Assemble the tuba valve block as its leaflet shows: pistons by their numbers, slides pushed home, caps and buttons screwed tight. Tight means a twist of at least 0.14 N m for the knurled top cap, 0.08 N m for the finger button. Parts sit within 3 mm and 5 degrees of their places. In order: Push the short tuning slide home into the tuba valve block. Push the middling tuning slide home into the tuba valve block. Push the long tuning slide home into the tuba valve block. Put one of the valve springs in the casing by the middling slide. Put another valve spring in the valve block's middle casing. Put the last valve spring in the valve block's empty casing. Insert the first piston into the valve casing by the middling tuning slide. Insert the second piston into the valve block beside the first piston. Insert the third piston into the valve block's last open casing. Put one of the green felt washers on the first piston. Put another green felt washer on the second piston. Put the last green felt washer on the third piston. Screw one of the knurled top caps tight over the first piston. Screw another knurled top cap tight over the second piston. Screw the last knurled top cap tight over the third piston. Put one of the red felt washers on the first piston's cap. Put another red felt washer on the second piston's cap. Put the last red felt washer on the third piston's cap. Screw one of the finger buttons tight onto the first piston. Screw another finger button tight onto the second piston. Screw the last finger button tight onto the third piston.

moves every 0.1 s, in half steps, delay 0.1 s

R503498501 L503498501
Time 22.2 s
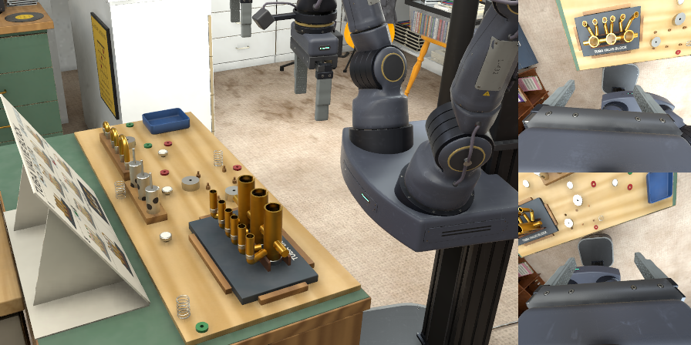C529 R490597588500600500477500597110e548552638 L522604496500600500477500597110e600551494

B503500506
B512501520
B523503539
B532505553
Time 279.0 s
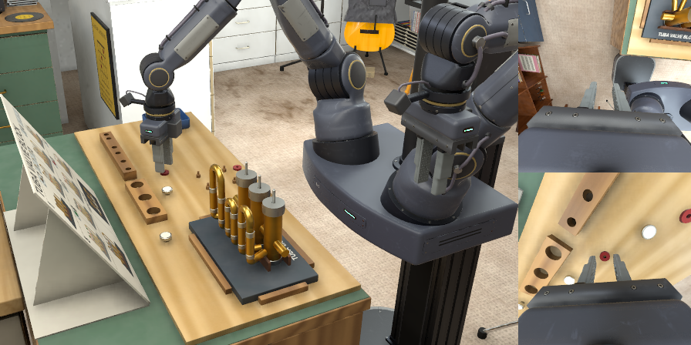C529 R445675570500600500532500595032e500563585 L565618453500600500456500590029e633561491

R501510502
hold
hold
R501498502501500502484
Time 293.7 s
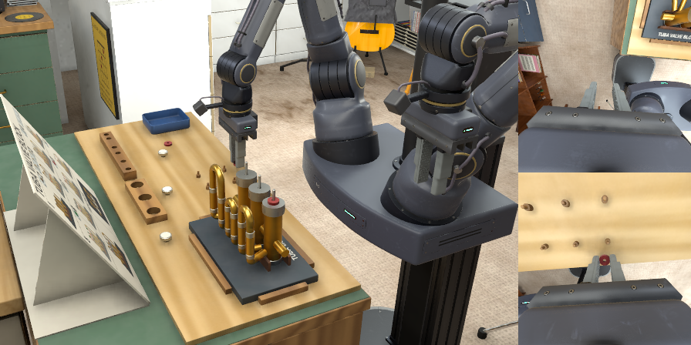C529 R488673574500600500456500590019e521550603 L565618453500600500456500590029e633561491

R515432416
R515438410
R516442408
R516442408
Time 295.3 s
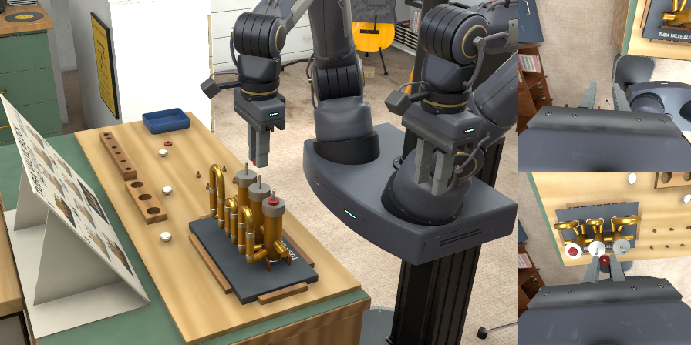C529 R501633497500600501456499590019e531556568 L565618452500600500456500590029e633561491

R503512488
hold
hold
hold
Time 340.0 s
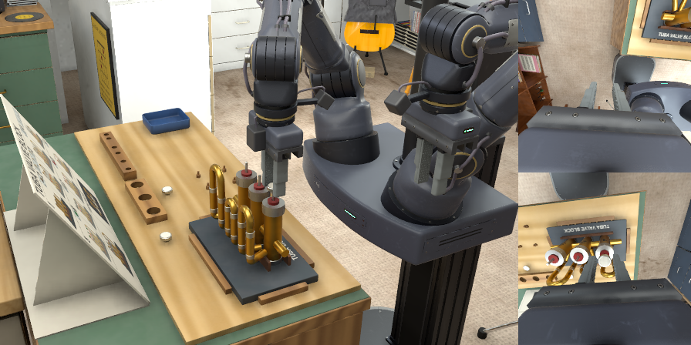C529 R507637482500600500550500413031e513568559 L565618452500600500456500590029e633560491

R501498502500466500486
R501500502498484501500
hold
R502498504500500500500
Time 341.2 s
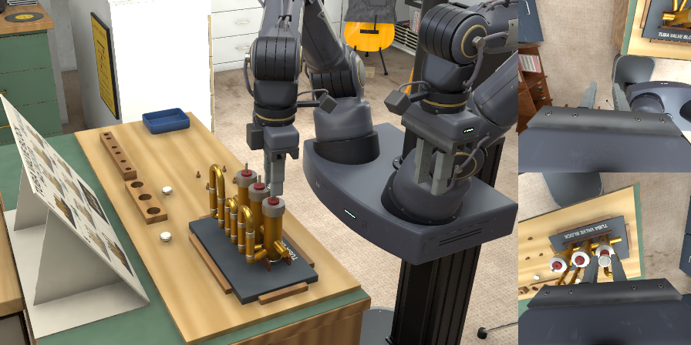C529 R507637482500600500518500402023e514567559 L565618453500600500456500590029e633561491

R502498504500616500500e532492494
R502498504500616500500
R501498502500614500500
R501498502500616500500
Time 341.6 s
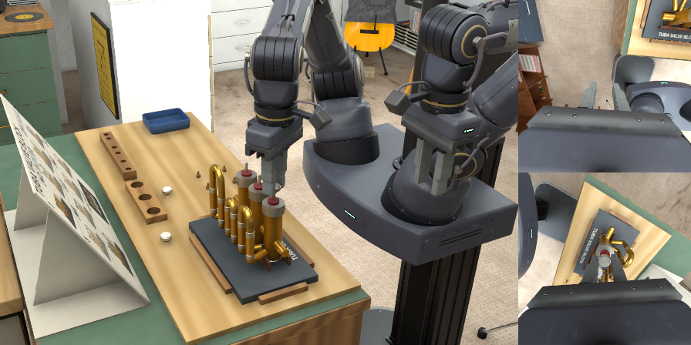C529 R507637482500600500438500421023e520566558 L565618453500600500456500590029e633561491

R501498502500616500500
R501498502498616501500
R501498502498616501500
R501498502500614500500
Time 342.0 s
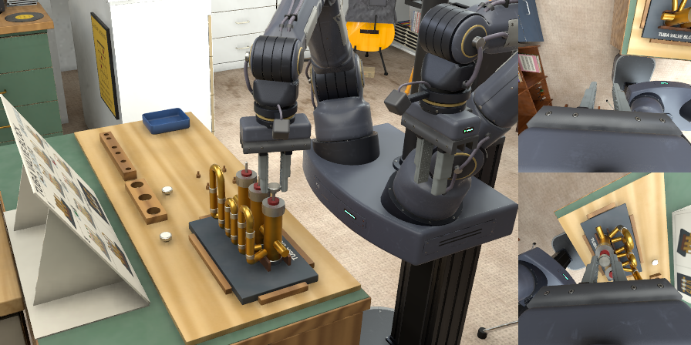C529 R507637482500600500400500493023e526565557 L565618453500600500456500590029e633561491

R501498502500616500500
R501498502500614500500e534500489
R502498504498616501500
R502498504501614502500
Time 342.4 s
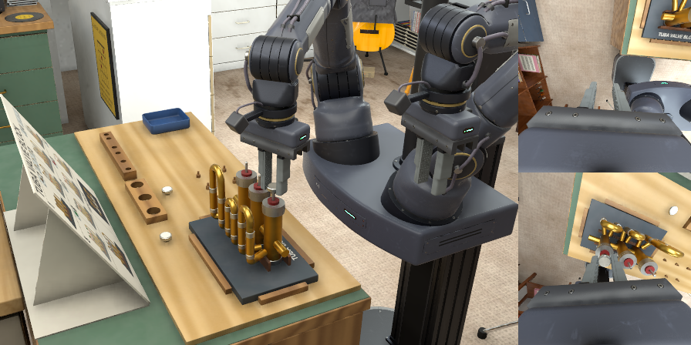C529 R507637482500600500428500569023e532564555 L565618453500600500456500590029e633561491

R500498504500618500500
R499498503500616500500
R500498504500616500500
R500498504501616502500
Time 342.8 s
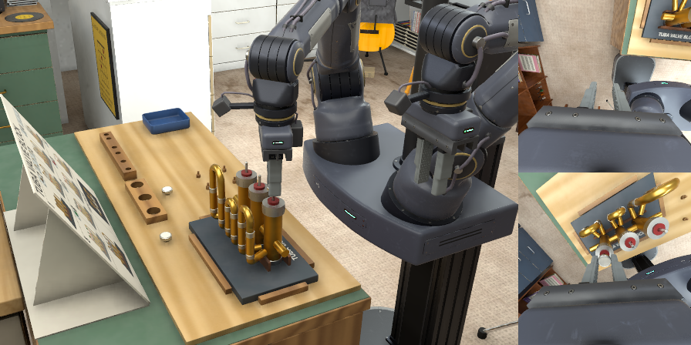C529 R507637482501600500503500600023e538565553 L565618453500600500456500590029e633561491

R500498504501614502500
R502498504500596500500
R502498504500578500500
R502498504500558500500e519508489
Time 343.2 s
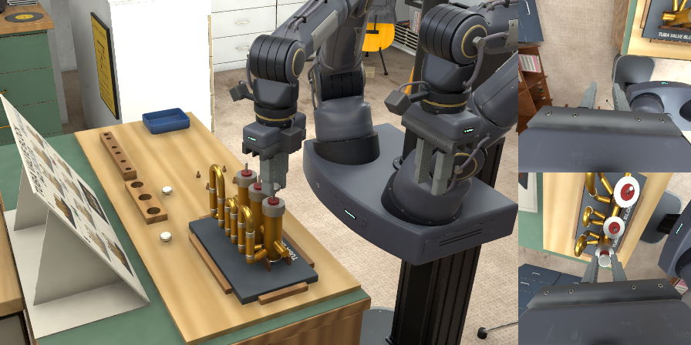C529 R507637482500600500570500571023e543566551 L565618452500600500456500590029e633561491

R502498504500540500500
R502498504500522500500
hold
hold
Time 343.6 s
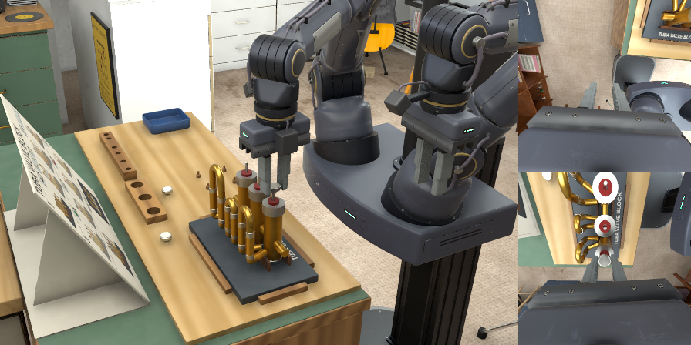C529 R507637482500600500585500552023e546567549 L565618452500600500456500590029e633561491

R502498504500488500500
R502496504500478500500
R500496504500482500500
R500498504500492500500
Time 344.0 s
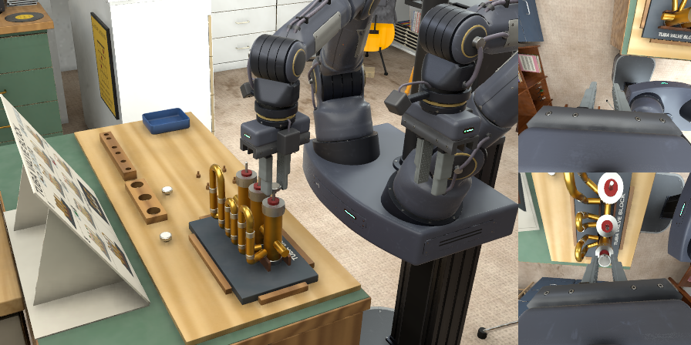C529 R507637482500600500580500560023e545567550 L565618452500600500456500590029e633561491

hold
hold
R500498504500500500510
hold
hold
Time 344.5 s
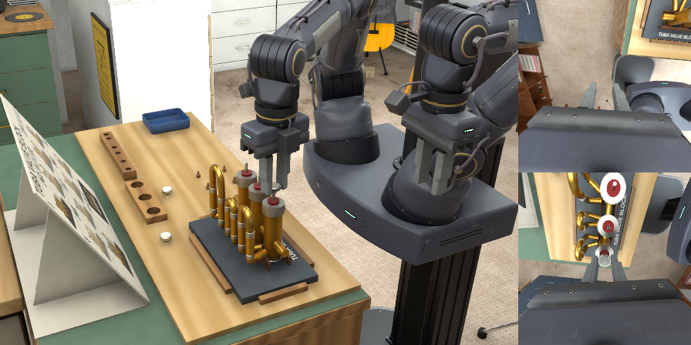C529 R507637482500600500579500562023e545566550 L565618452500600500456500590029e633561491

hold
R501494502
R501480502500498500500
R495464504500494500500
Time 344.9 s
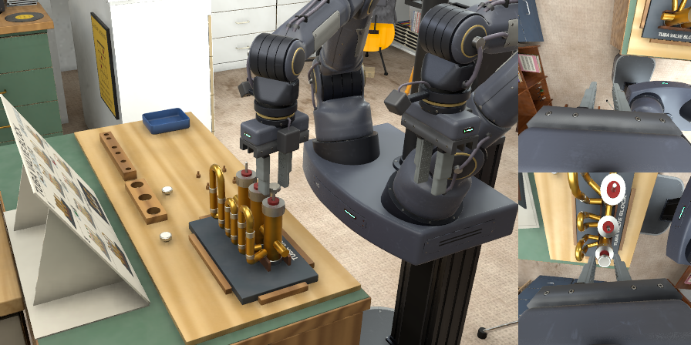C529 R507636482500600500579500562033e545566550 L565618453500600500456500590029e633561491

R484458509500480500500
R469464514500462500500
R449480523500434500500
R431496531500412500503
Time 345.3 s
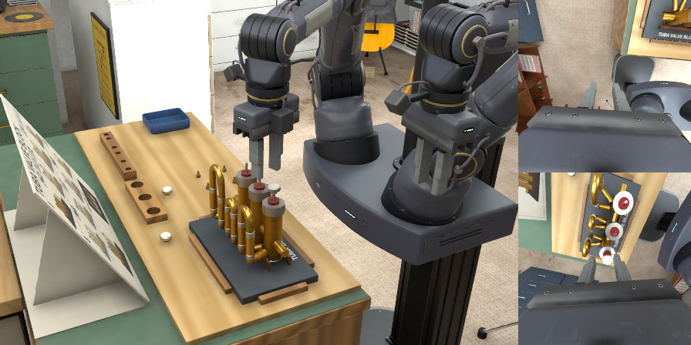C529 R502629483500600500565500576033e542565552 L565618453500600500456500590029e633561491

R420506536500400500500
R417510535500396500500
R419514534500396500500
R421518533500398500500
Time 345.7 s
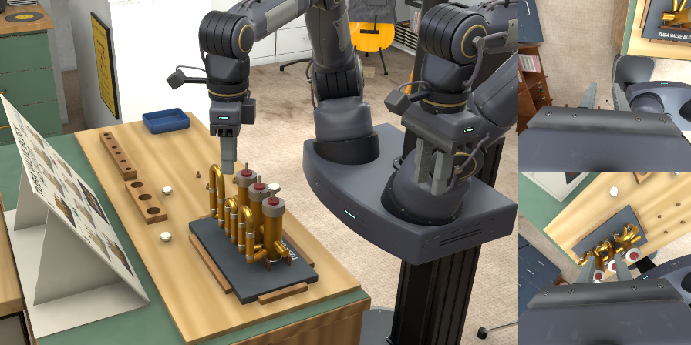C529 R486631490500600500499500600036e529564556 L565618453500600500456500590029e633561491

R423538532500402500500e447514508
R426558531501406502500e448520506
R432574528501412502500e445524505
R432578530498414501500e442528506
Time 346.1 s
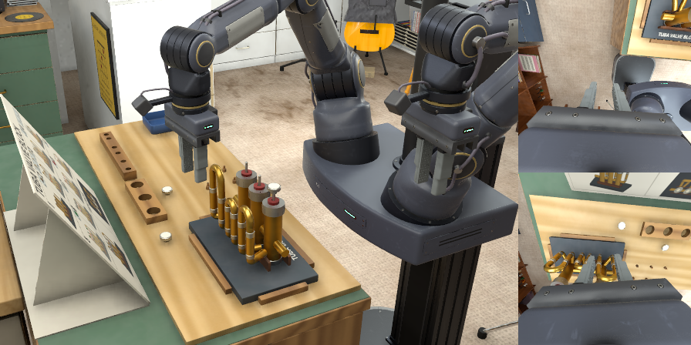C529 R470640496500600500435500576036e517567558 L565618452500600500456500590029e633561491

R442586526500424500500e446530502
R453590521500438500500e453534497
R465592516500456500500
R477588512498470501500
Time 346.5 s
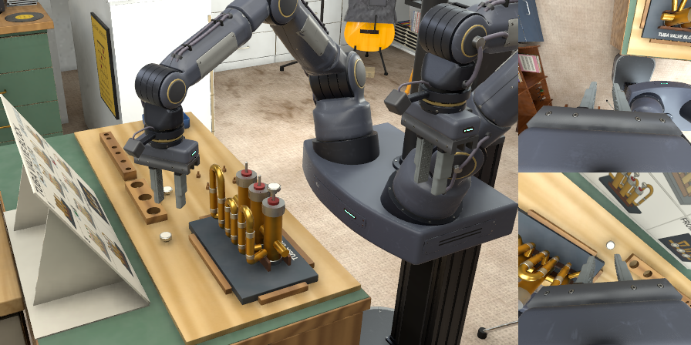C529 R458658501501600500406500535036e505573559 L565618453500600500456500590029e633561491

R488566508498484501500
R495540504498492501500
R500518504
R499504503
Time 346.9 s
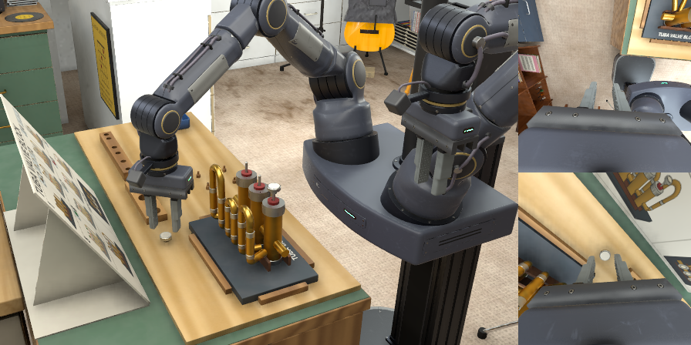C529 R456671502500600500403500524036e500579557 L565618453500600500456500590029e633561491

hold
hold
R500512504
R500526504
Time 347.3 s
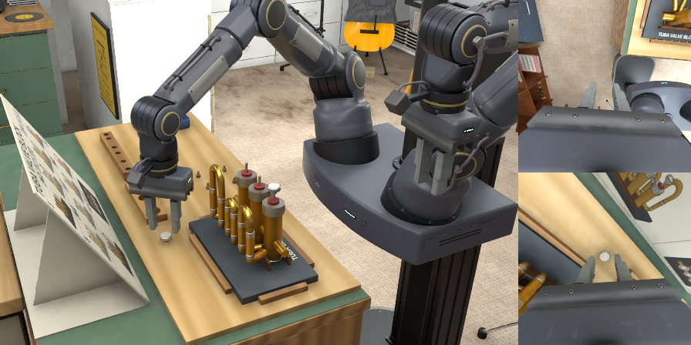C529 R455672502500600500403500524036e500579557 L565618453500600500456500590029e633561491

R502530504
R501522502
R501510502
hold
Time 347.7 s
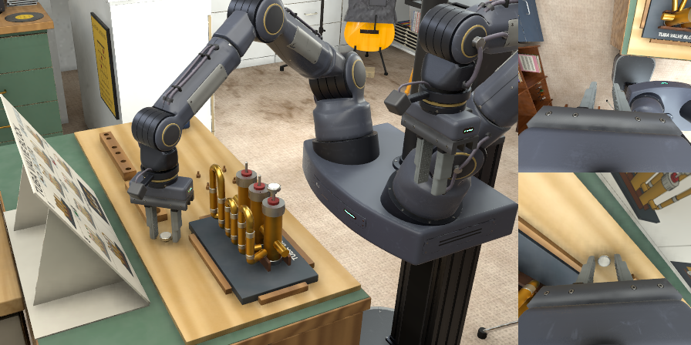C529 R455677502500600500403500524036e499581556 L565618453500600500456500590029e633561491

hold
R501498502500500500481
hold
hold
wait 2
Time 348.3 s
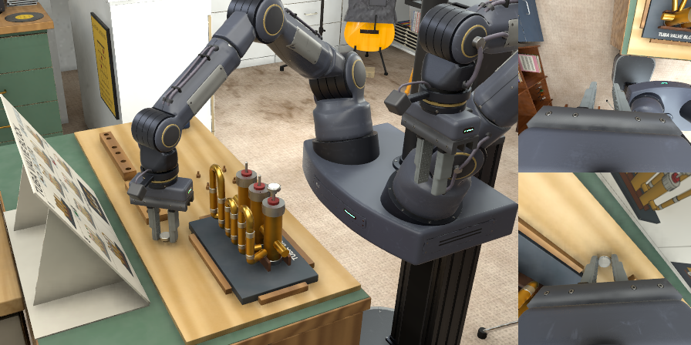C529 R455677502500600500403500524023e499582556 L565618453500600500456500590029e633561491

hold
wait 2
R502480504500498500500
R503456503
R505424502500494500500
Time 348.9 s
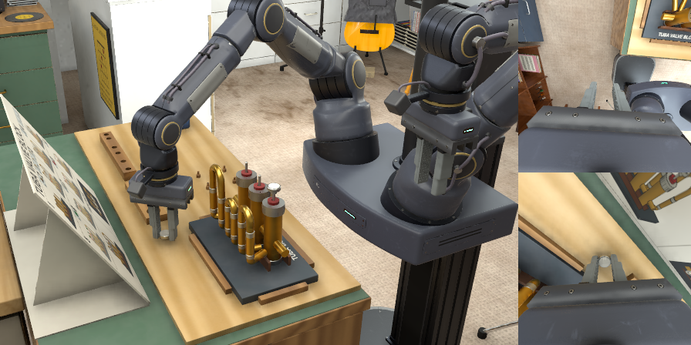C529 R455675502500600500403500523023e499581556 L565618452500600500456500590029e633561491

R507404501500490500500
R513394499500480500500
R523394498500466500500
R540398495500442500500
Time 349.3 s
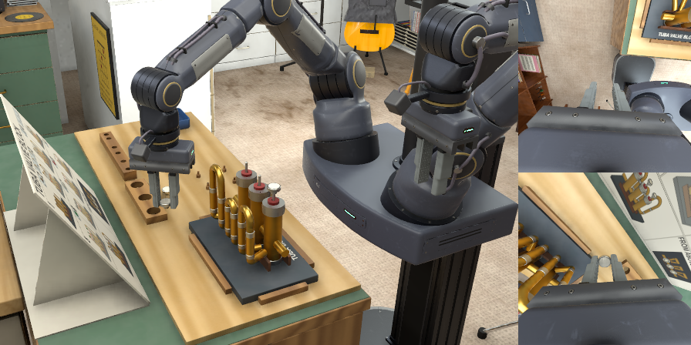C529 R457655501500600500401500512023e502574560 L565618453500600500456500590029e633561491

R555406495500418500500
R563416494500404500500
R567426492500398500500
R567450492500398500500
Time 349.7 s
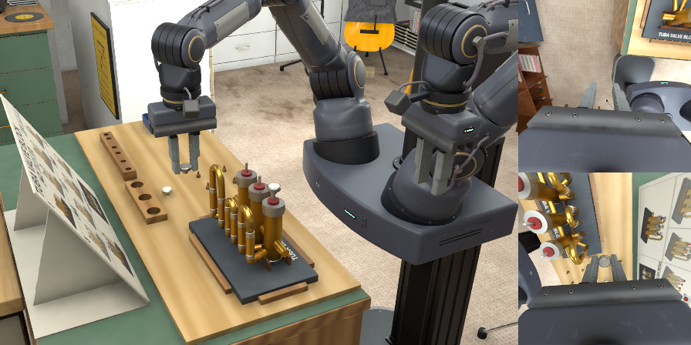C529 R469636500500600500411500454023e507567567 L565618453500600500456500590029e633561491

R568472491500396500500e518484512
R568488491500394500500
R567494492500396500500
R568496491500396500500
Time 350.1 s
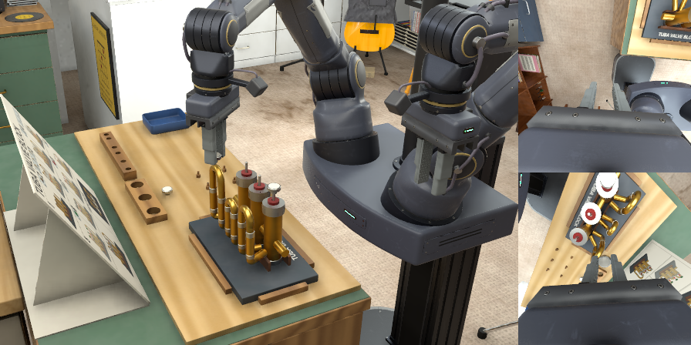C529 R483631497500600500468500405023e510563570 L565618452500600500456500590029e633561491

R568498491500396500500
R567502492500400500500
R558506494500410500500
R540514497499436498500
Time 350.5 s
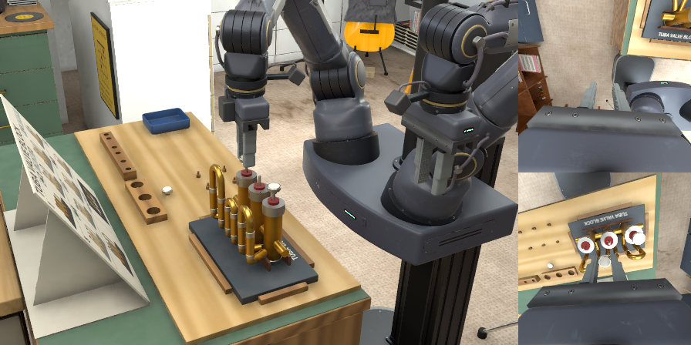C529 R496631495500600500539500408023e511562571 L565618453500600500456500590029e633561491

R524522500499460498500
R512516501500482500500
hold
hold
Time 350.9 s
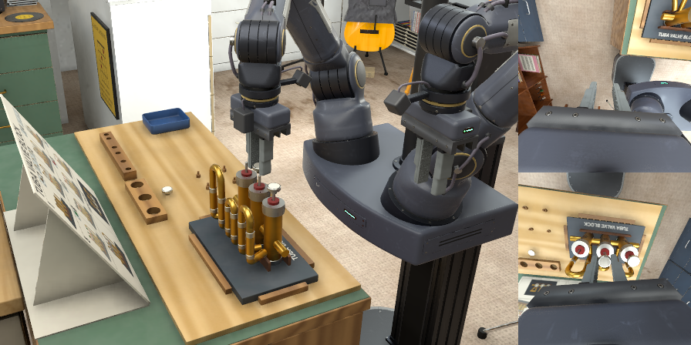C529 R501634494500600500562500421023e510563571 L565618453500600500456500590029e633561491

hold
hold
R501502502
R501504502
R501506502
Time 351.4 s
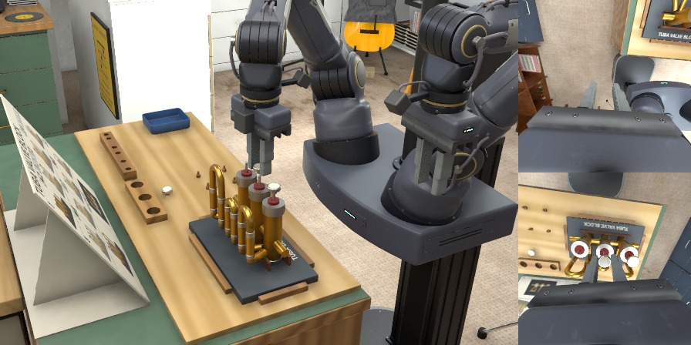C529 R501635494500600500561500421023e510563571 L565618453500600500456500590029e633561491

R500504504
R500504504
R502502504
R501504502
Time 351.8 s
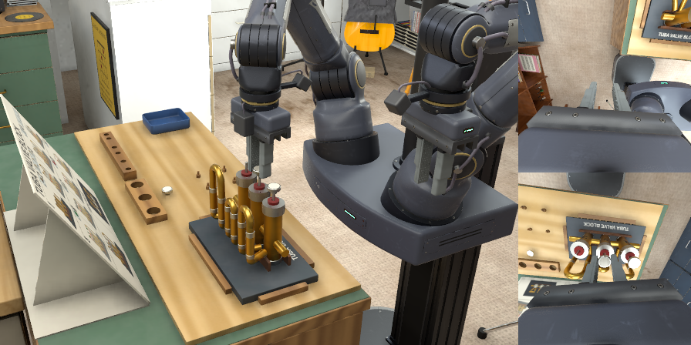C529 R501636494500600500561500421023e510563571 L565618453500600500456500590029e633561491

R501506502
hold
hold
R502498504500538500500
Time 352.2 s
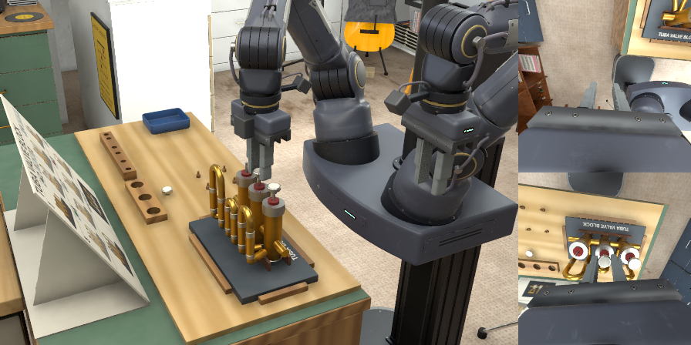C529 R501637494500600500561500421023e510563571 L565618453500600500456500590029e633561491

R502500504500578500500
R502500504500600500500
R502500504500608500500
R502498504500610500500
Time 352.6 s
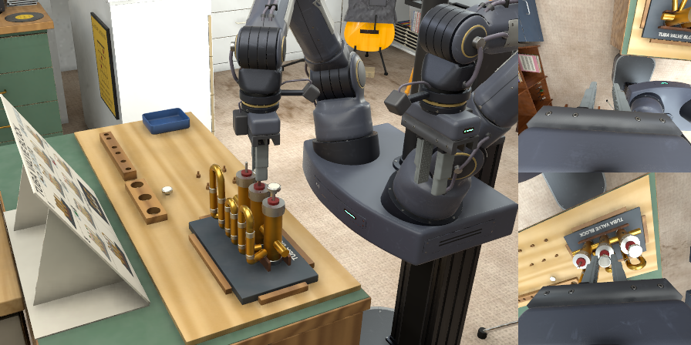C529 R501637494500600500510500401023e513562570 L565618452500600500456500590029e633561491

R502498504500612500500e533490490
R501498502500612500500
R501498502500612500500
R501498502500614500500
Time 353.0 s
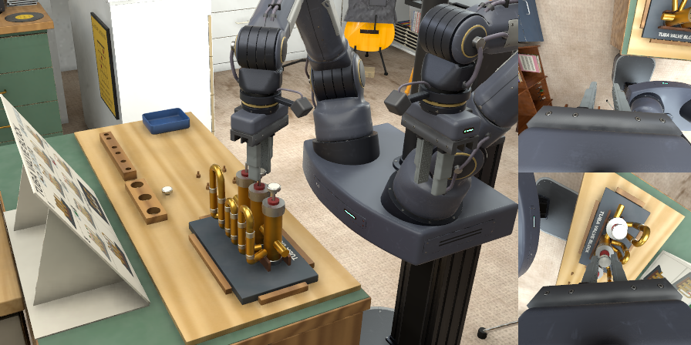C529 R501637494500600500435500424023e519560568 L565618453500600500456500590029e633561491

R502498504500612500500
R502498504500610500500
R502498504500610500500
R501498502500612500500e535498484
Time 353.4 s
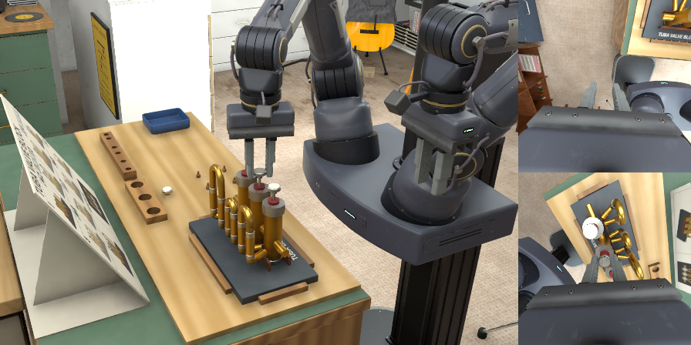C529 R501637494500600500400500495023e525559567 L565618453500600500456500590029e633561491

R501498502500612500500
R502498504500610500500
R500498504500612500500
R500498504500612500500
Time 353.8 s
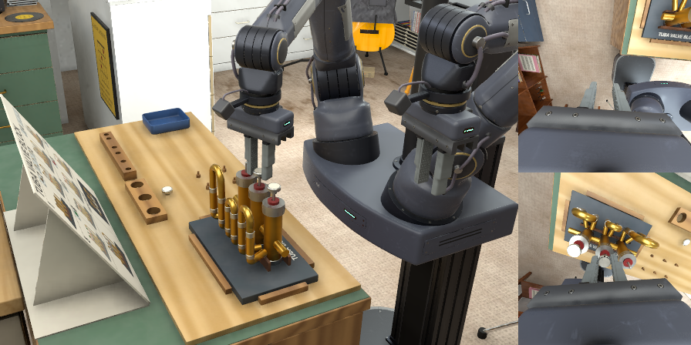C529 R501637494500600500428500569023e531558564 L565618453500600500456500590029e633561491

R501498502500612500500
R502498504500612500500
R502498504498612501500e538506483
R502498504498614501500
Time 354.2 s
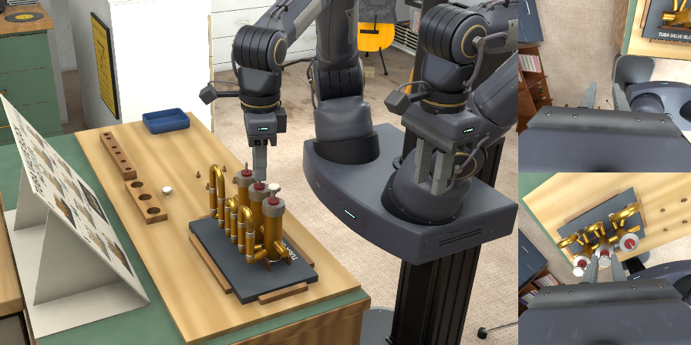C529 R501637494500600500501500600023e537559561 L565618453500600500456500590029e633561491

R501498502501610502500
R501498502500606500500
R501498502500592500500
R500498504500558500500
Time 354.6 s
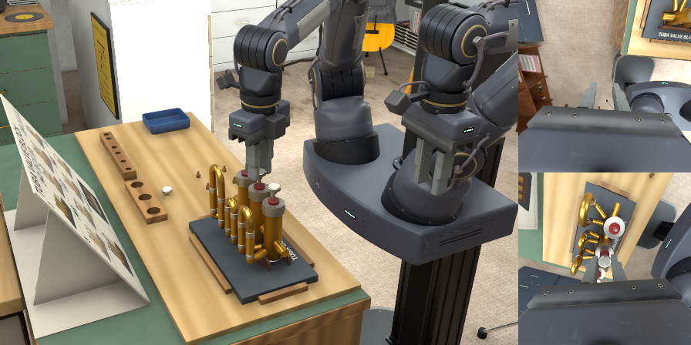C529 R501637494500600500571500571023e544561557 L565618453500600500456500590029e633561491

R501498502500522500500
hold
hold
R502498504498500501510
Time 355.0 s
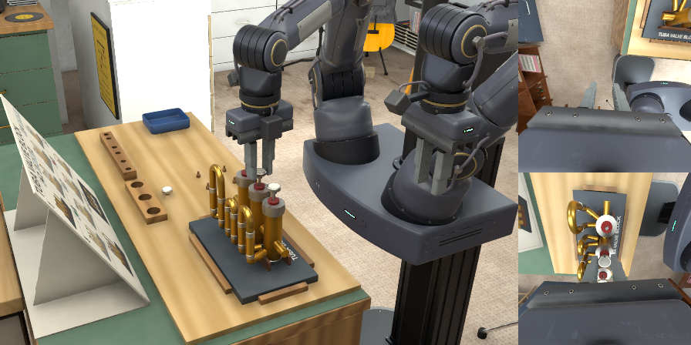C529 R501637494500600500582500557023e546562556 L565618453500600500456500590029e633561491

R502498504498500501508
hold
R499498503
hold
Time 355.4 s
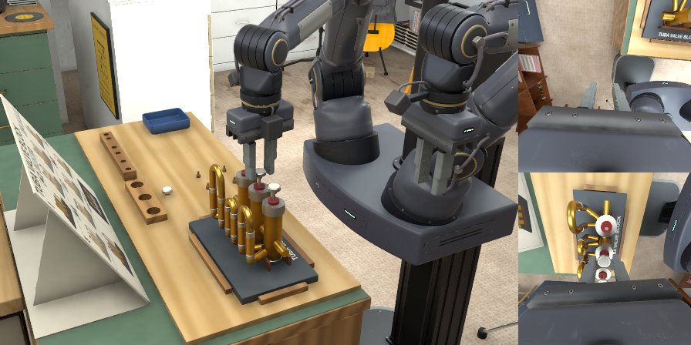C529 R501637494500600500582500557031e546561556 L565618453500600500456500590029e633561491

hold
R502500504500492500500
R502498504500458500500
R501498502500418500500
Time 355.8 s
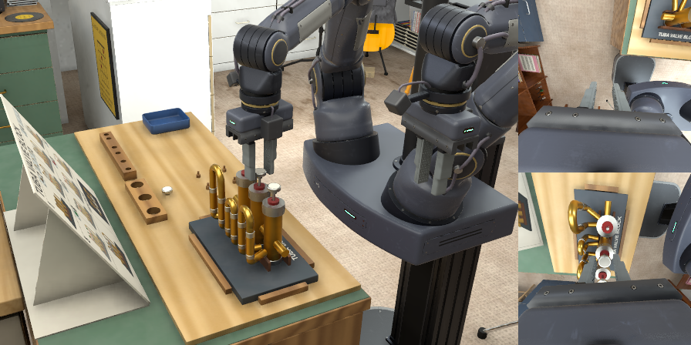C529 R501637494500600500579500562031e546561556 L565618453500600500456500590029e633561491

R501498502500398500500
R501498502500390500500e473494514
R502498504500388500500
R502500504500390500500
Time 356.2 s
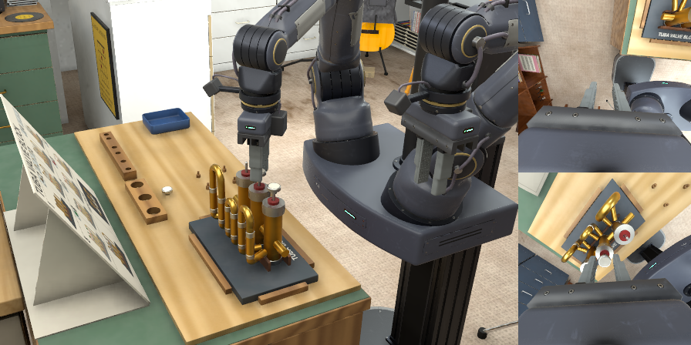C529 R501637494500600500517500598031e540560560 L565618453500600500456500590029e633561491

R501498502500388500500
R501498502500390500500
R501498502500390500500
R502500504500390500500
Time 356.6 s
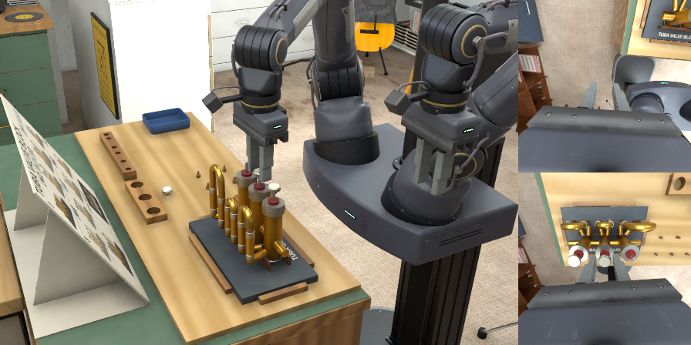C529 R501637494500600500440500580031e534559563 L565618453500600500456500590029e633561491

R502500504500392500500
R502498504500390500500e476500511
R499498503500388500500
R501498502500388500500
